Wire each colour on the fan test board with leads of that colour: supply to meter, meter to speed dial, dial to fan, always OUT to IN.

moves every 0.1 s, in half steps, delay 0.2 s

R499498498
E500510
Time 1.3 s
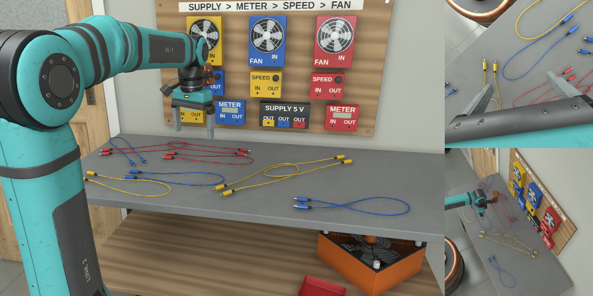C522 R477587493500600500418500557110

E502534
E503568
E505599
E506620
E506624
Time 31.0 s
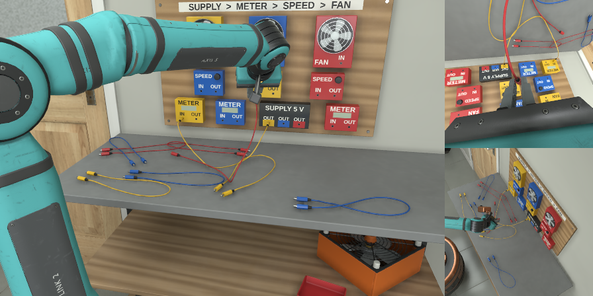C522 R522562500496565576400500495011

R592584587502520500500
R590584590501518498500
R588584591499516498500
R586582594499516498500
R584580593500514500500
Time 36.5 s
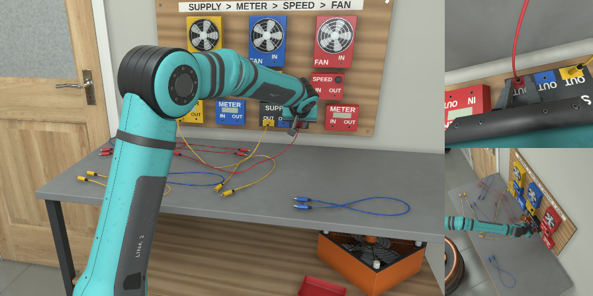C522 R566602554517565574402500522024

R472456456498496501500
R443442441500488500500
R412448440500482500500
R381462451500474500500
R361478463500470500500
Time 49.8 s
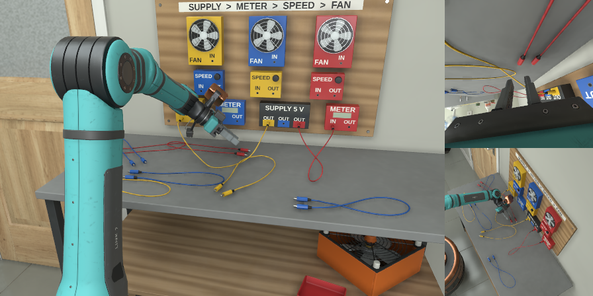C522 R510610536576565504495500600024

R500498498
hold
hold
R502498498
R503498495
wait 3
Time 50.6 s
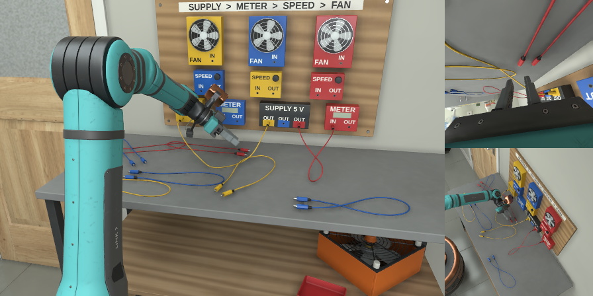C522 R510610536576565504494500600024

R507508507
R515520514
R522534519500502502500
R522540519
R514542512500502500500
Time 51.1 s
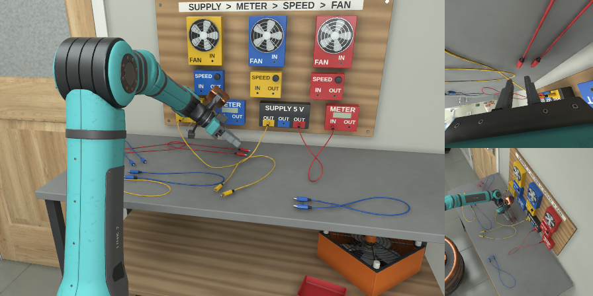C522 R512613538576565504495500600024

R507538505
R502530500
R500518498
R500508498
hold
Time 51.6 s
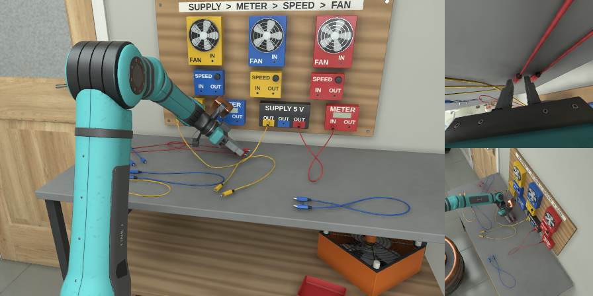C522 R514622540576565503496500600024

hold
R500496498500500500476
hold
hold
R502498498
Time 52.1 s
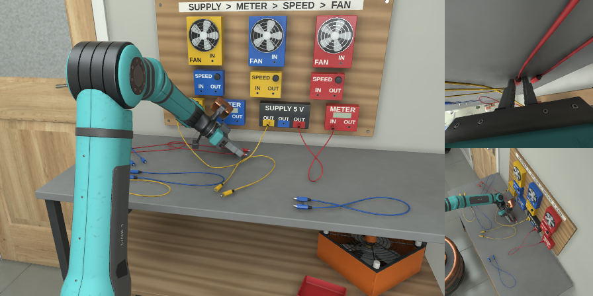C522 R514623540576565503496500600012

hold
hold
hold
hold
hold
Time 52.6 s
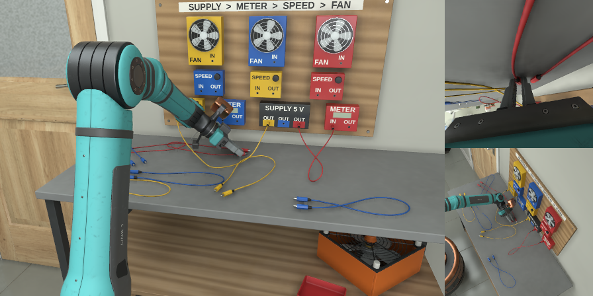C522 R514623540576565503496500600012

R497472486500498502500
R499444476500494502500
R515412460500486502500
R536400451500476500500
R562400447502468500500
R582406448502460500500
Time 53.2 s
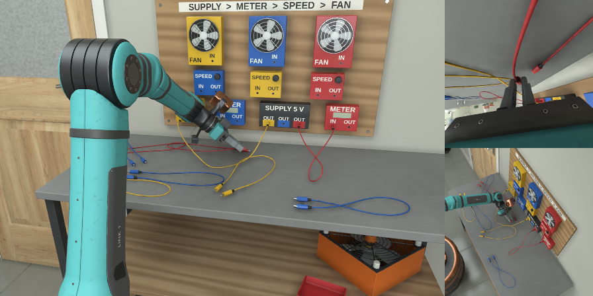C522 R515615537575566506492500600012

R599418454502456502500
R608428460500456502500
R617438467500456502500
R621446475500456500500
R623456480500458500500
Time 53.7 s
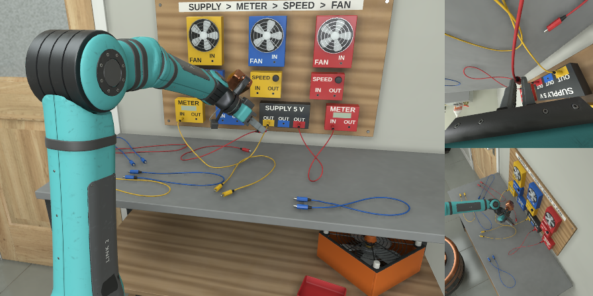C522 R533595526569567528463500593012

R621464485501460498500
R614476491501460498500
R610482494501462498500
R605492498501462498500
R604500501501462498500
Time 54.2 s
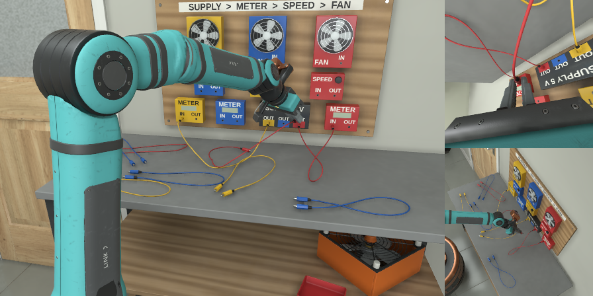C522 R561586522555568549435499576012

R604512507501460498500
R605524510501458498500
R605540520501454498500
R603550529501454499500
R590556546504458499500
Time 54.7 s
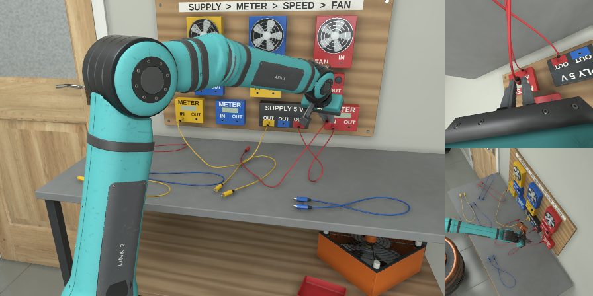C522 R585588523538567563415500552012

R575556561504464499500
R551542565503476498500
R532528560
R513510538502496499500
hold
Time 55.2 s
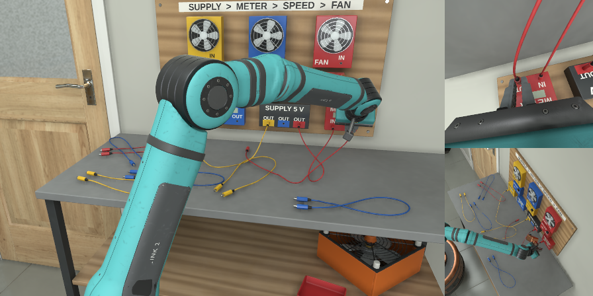C522 R606600534518566573403499524012

hold
hold
hold
hold
hold
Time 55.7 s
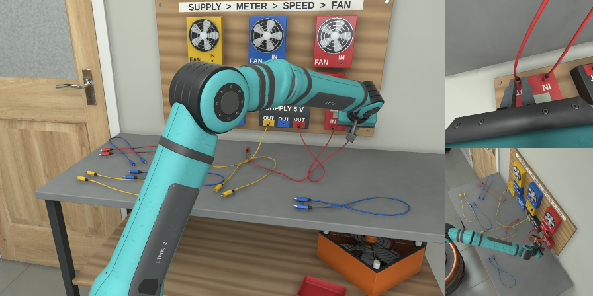C522 R608602539517565574403499522012

R496496500
R494496501
hold
hold
hold
R499496507499498498500
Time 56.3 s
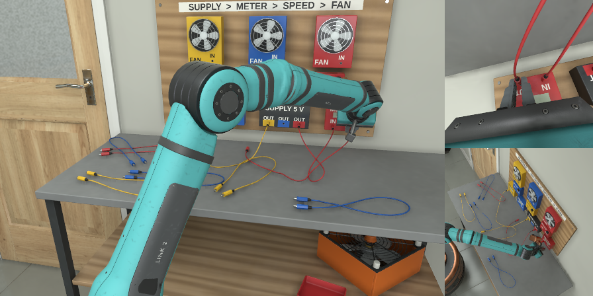C522 R607602539517565574403499523012

R499494512
R501496515
R501496511499500498500
R501496511
R500496513
R502496517
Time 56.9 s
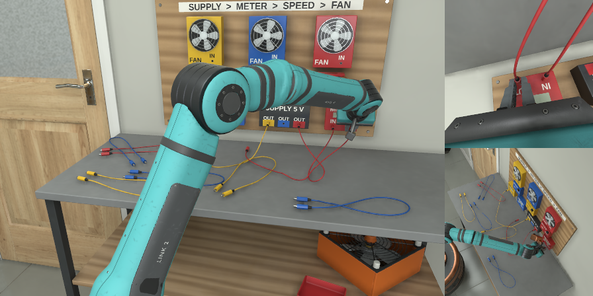C522 R608602541516566574402500522012

R503496519
R504496521
R503498523
hold
R502498517
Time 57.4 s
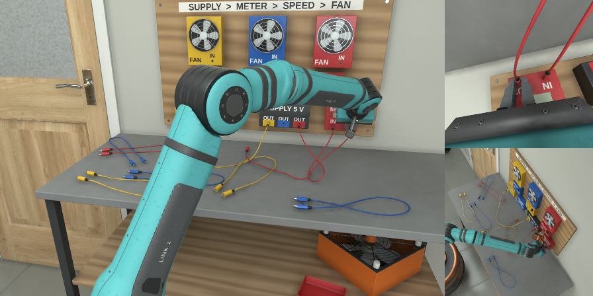C522 R608601544516567573402500522012

hold
hold
R499498503
R498498496
hold
R496498497
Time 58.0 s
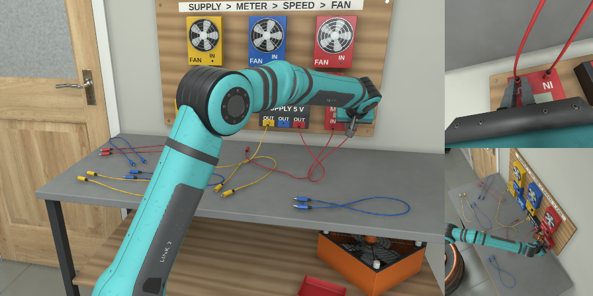C522 R608601545517566573402501522012

hold
hold
R496498497500500500512
hold
hold
R497496499
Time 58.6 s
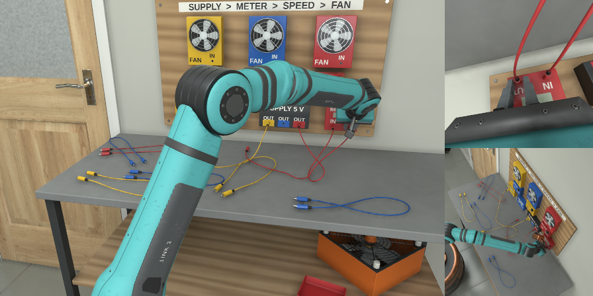C522 R608602545517565574402501522024

R493484490
R485466474
R464446455500498500500
R437434446
R408436450
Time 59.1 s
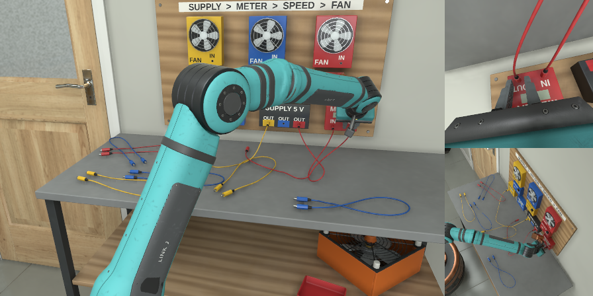C522 R607599542517566574402500522024

R382446460
R368460471
R360472482498498501500
R357480490
R355488495
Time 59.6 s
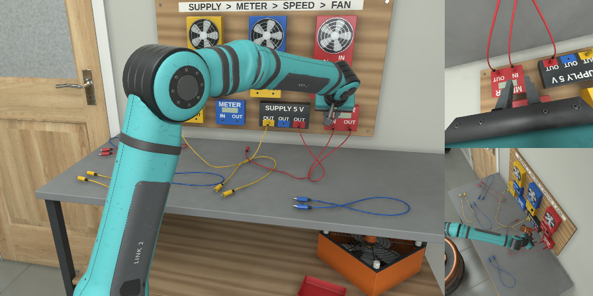C522 R584587532516565574402501521024

R354494502500498500500
R355500508
R357510516500496500500
R360522523
R369538536
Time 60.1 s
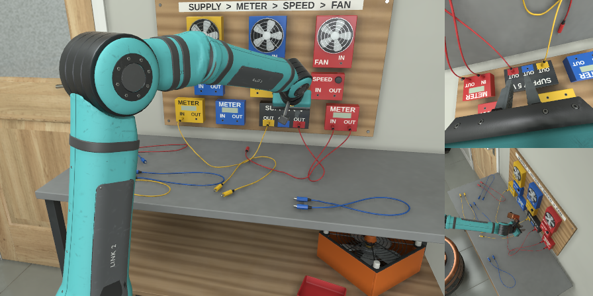C522 R551586533516566574402501520024

R381554547
R402570555
R423582556
R449584546
R471574532
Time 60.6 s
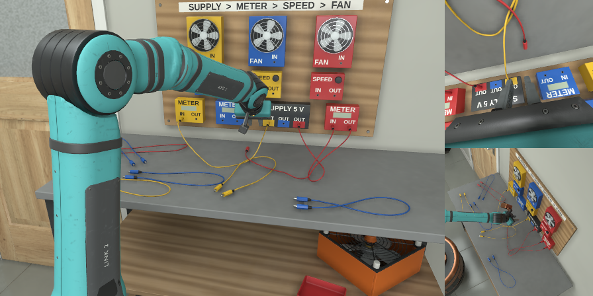C522 R524597543515566574402501519024

R485552516
R494524505
hold
hold
hold
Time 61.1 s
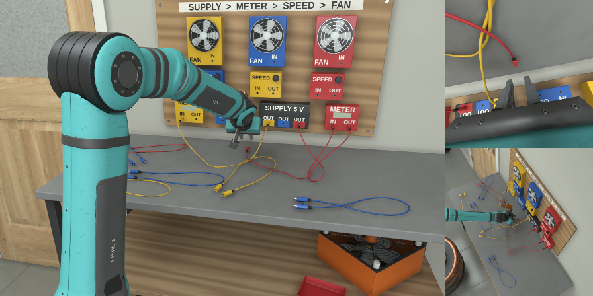C522 R519611549515566574402501519024

hold
R501498497
R503498497
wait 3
R503516505
R503536512501500502500
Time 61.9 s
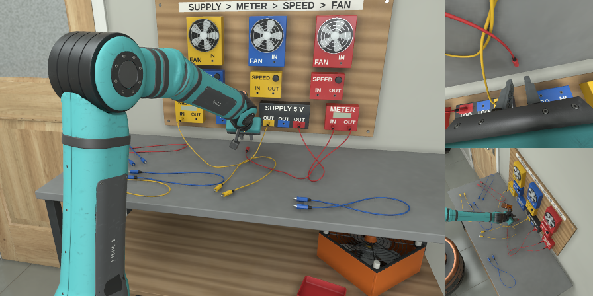C522 R519611548515566574402501519024

R504554514
R502552508
R501540502
R500526500
R499512498
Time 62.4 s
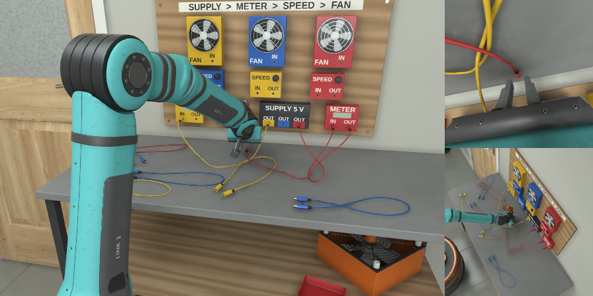C522 R520620551514566574402500519024

hold
R499498498
R499496498500502500476
hold
hold
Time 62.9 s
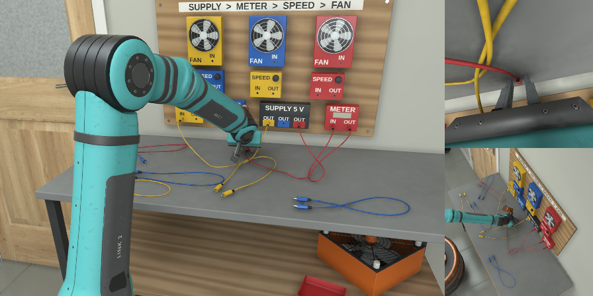C522 R520623551514566574402500519020

hold
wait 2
R502468490
R504438480
R514404465
R526390451
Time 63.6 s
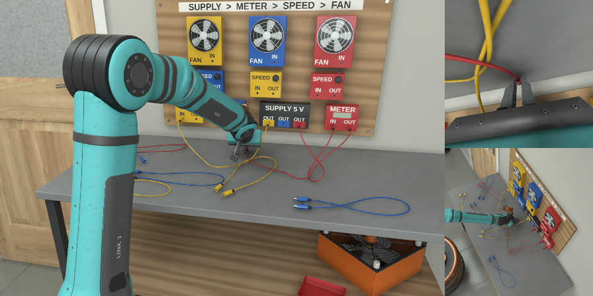C522 R520620550515566574402500520012

R547382441
R565384437
R590392443
R606402453500502500500
R620412469
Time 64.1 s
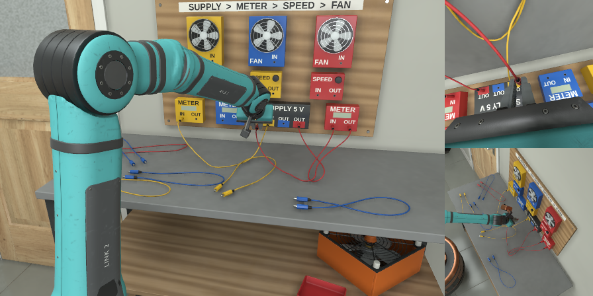C522 R529596539514566574402500520012

R630422480
R637434492499502498500
R640444501
R629458521
R613472542502502499500
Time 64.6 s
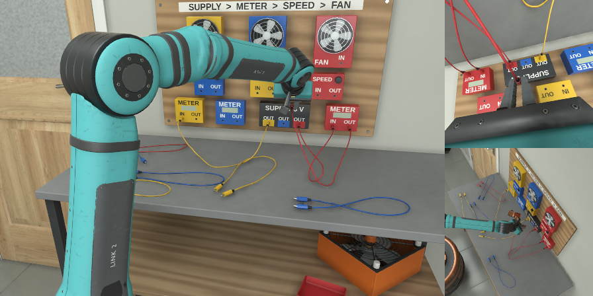C522 R558578533515566573402499520012

R578490558
R545500558
R517502541
R504498518
hold
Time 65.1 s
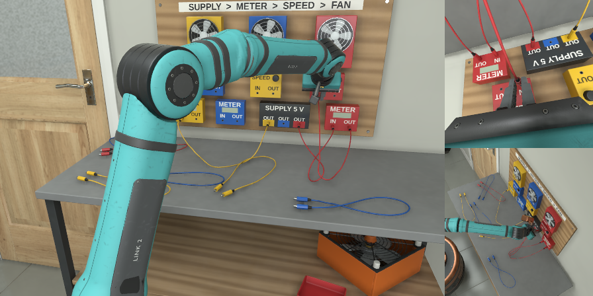C522 R578574543515566573402499521012

hold
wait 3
R497496499
R496496500
hold
hold
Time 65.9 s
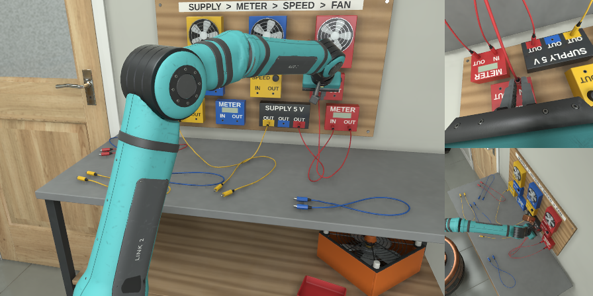C522 R579574545516566574402500521012

hold
R498496505500502500500
R502496513
R502496517
R503498519
R502498517
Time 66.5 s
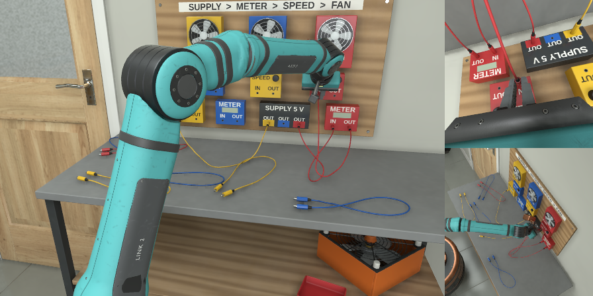C522 R579574546516566573402500522012

R503498519
R503498521
R503498523
hold
R502498517
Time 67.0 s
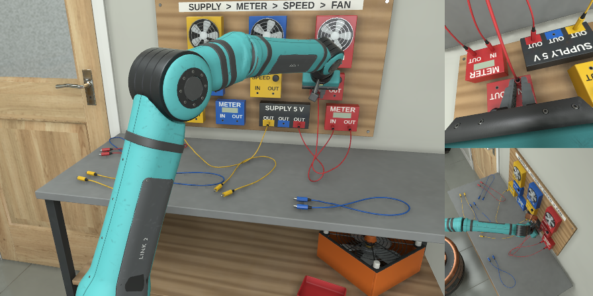C522 R580574549516567573402499522012

hold
hold
R498498501
R497498495
R496498493
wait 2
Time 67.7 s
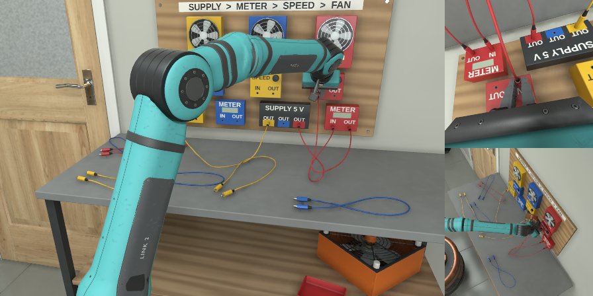C522 R580574550516566573402500522012

R496496497500500500500
hold
hold
hold
R497496499
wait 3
R499496498502500499512
hold
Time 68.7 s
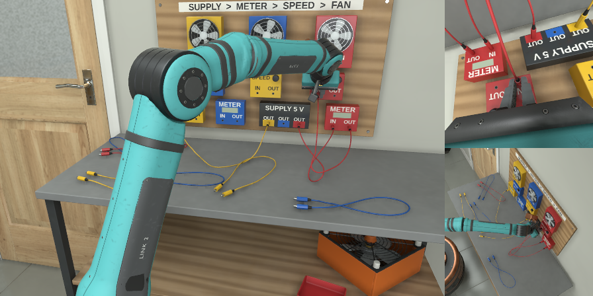C522 R580574550517565574403500523012

R498498496500500500500
R491486487497500499500
R479468468497504499500
R456454448497512499500
R429456440500522500500
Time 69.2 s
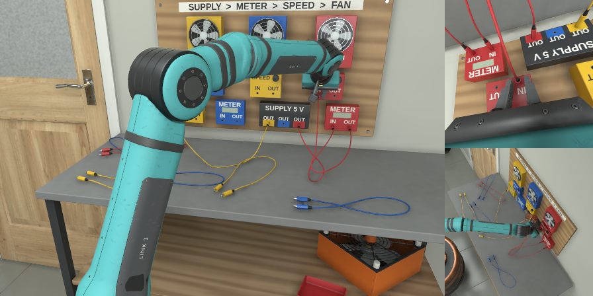C522 R580574550517565574403500523024

R406470444500532500500
R391486453500540500500
R386500463500544500500
R387508471500544500500
R391514476500542500500
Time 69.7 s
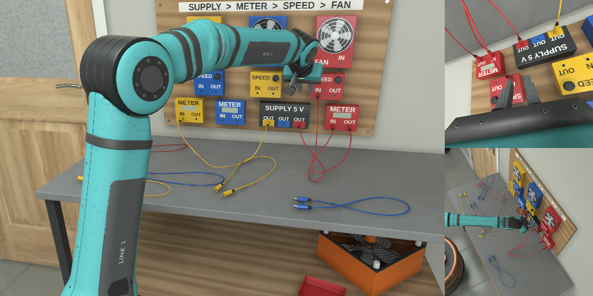C522 R564567538530566569408500540024

R392516481500542500500
R391520482500542500500
R386522484500544500500
R383526485500546500500
R379528487500548500500
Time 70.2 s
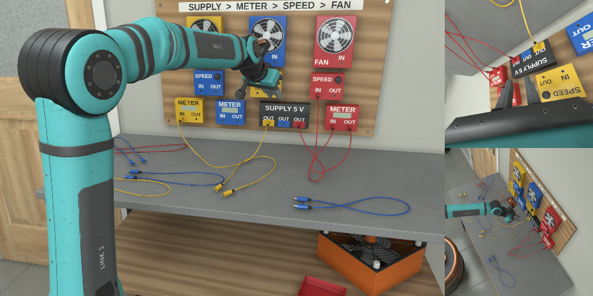C522 R539570533552566555427500568024

R376532490500550500500
R372532492502550501500
R371536493500550500500
R369538492500552502500
R368542494500552502500
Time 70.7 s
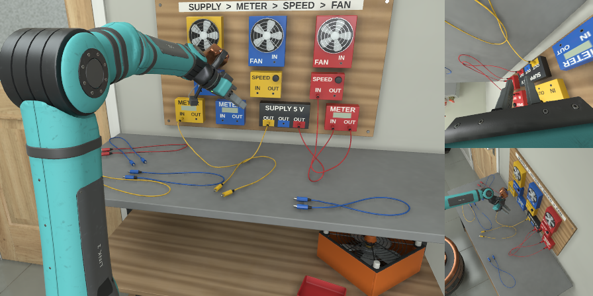C522 R511577531568565533457500590024

R366542497500552502500
R364544497498552500500
R365542498498552500500
R364544499498552502500
R365544499499552502500
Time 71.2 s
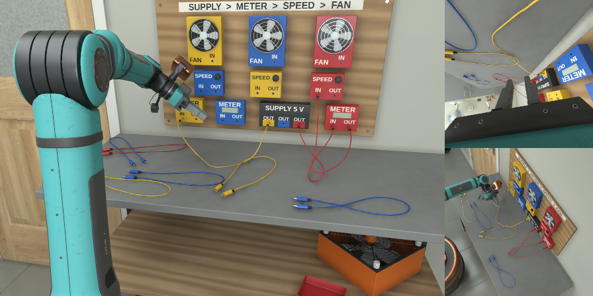C522 R480587530576565504495499600024

R364548499499552503500
R365550501499550503500
R368552501499548503500
R380556502499544503500
R403556501498536501500
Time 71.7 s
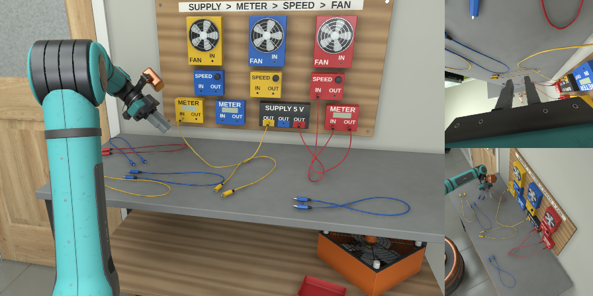C522 R449597530572565475534499594024

R432554500498526501500
R463542499498516504500
R484522499
R497504497500504503500
hold
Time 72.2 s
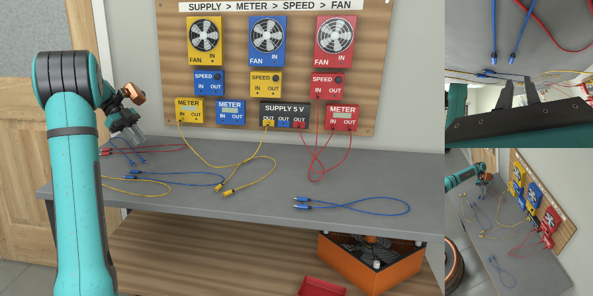C522 R429610531563565458556499583024

hold
hold
R501498499
R503498497
hold
R503498497
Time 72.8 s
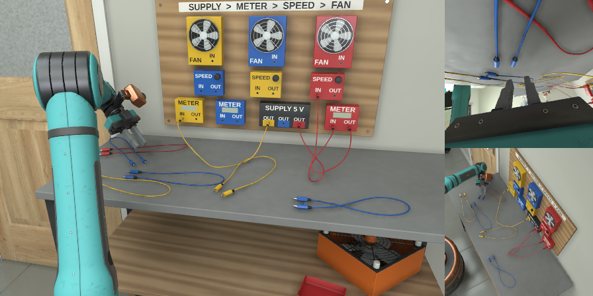C522 R428610531562566456558500582024

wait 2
R503498497
R504508493
R508522488
R510536485
R509542487
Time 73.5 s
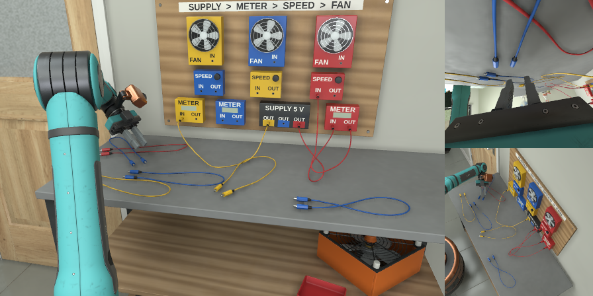C522 R429611531562566456558500582024

R506540490
R502536494
R501526496
R500516497
R500506497
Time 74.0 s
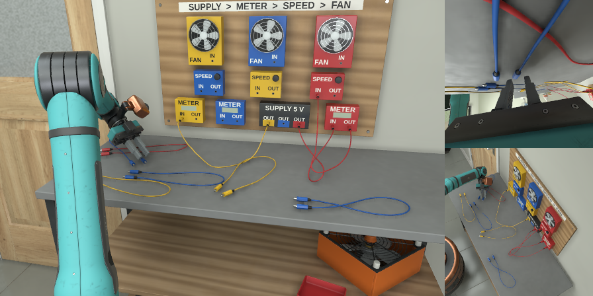C522 R431620529562565456558500582024

hold
R501498498
R501498498500500500476
hold
hold
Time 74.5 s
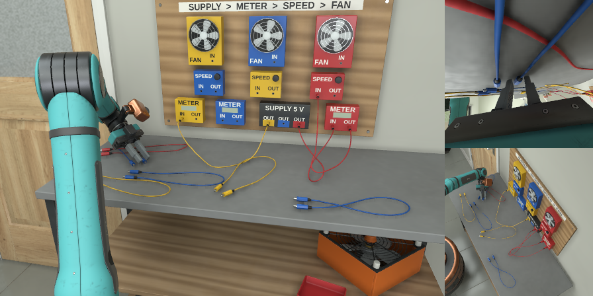C522 R431623529562566456558500582023

hold
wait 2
R504470501500496500500
R516442503500490500500
R546418506501478501500
R578414507501466501500
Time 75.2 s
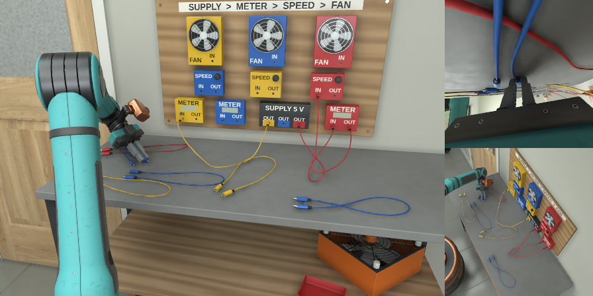C522 R431622529562565457557500582012

R608418508501452499500
R624426509501444499500
R635436507502440499500
R639440508503438501500
R639446507503438501500
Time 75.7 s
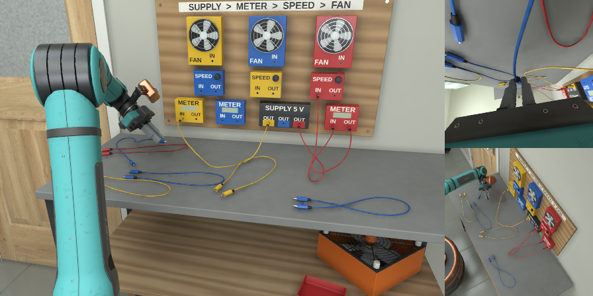C522 R449605531571566475533500595012

R637448509503436501500
R636452508501436502500
R634456509500436502500
R629462508502438502500
R626466508502438502500
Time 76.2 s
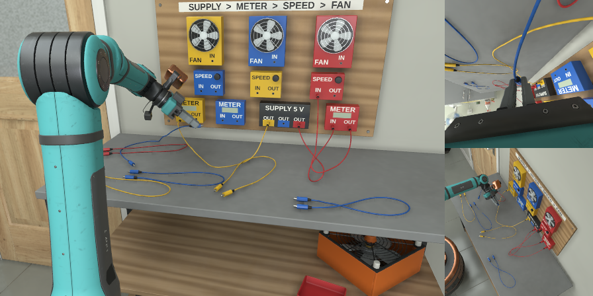C522 R480593534573567511485500599012

R622472506502440502500
R617478507501440504500
R611484506501444504500
R603490507501448503500
R596500507500452500500
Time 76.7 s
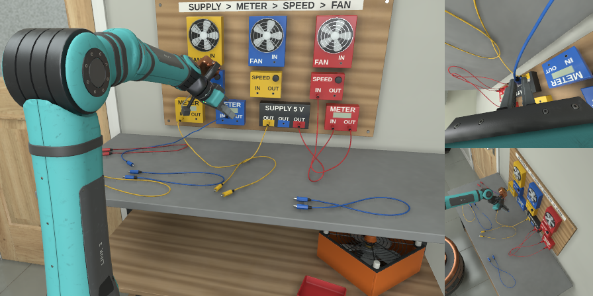C522 R508586536558569543441499581012

R588506506501456498500
R582516506501458498500
R579522509503460497500
R577532513503462497500
R576542520504464496500
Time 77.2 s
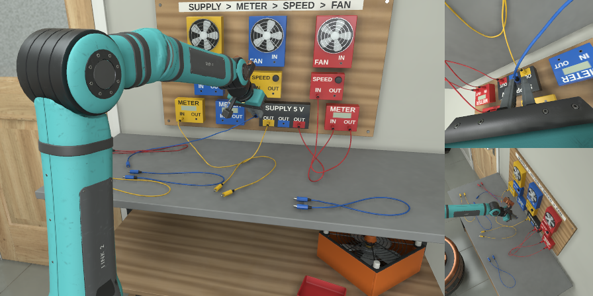C522 R530587538538570561416499554012

R573548533507466497500
R568554547508468497500
R553544556505476497500
R534530556503486498500
R514514540
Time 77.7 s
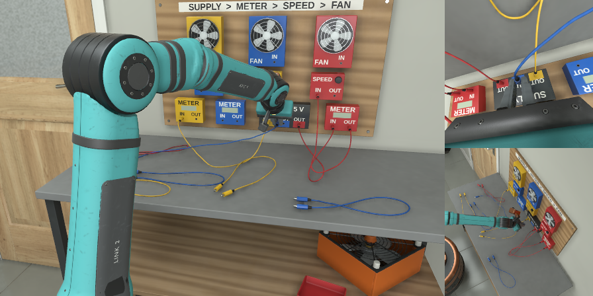C522 R547597544520566572404499528012

hold
R499498503
hold
hold
hold
